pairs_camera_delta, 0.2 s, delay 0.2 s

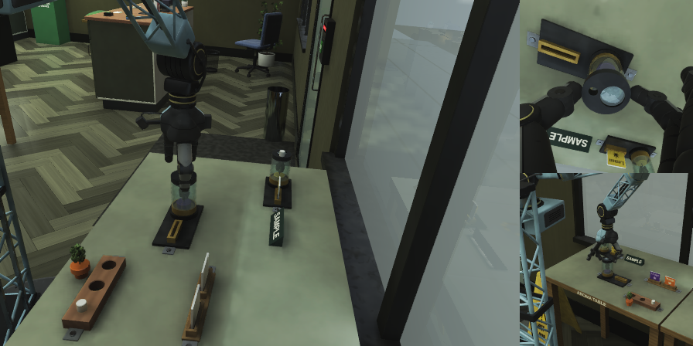R -187 2 970, -8 88 47, -24 -48 84, 60, tips 0 -43 175, 30 99 175, 0 40 177, -30 99 175. Camera 1446, 8 -88 -46

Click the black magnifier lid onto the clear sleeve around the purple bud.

position x=+1 y=-10 z=-7 rotation rx=-0.1 ry=+0.5 rz=+0.2 grip=+14 thumb thumb_x=+0 thumb_y=-7 thumb_z=+0 index index_x=+0 index_y=+17 index_z=-11 middle middle_x=+0 middle_y=+7 middle_z=+0 ring ring_x=+0 ring_y=+17 ring_z=-11
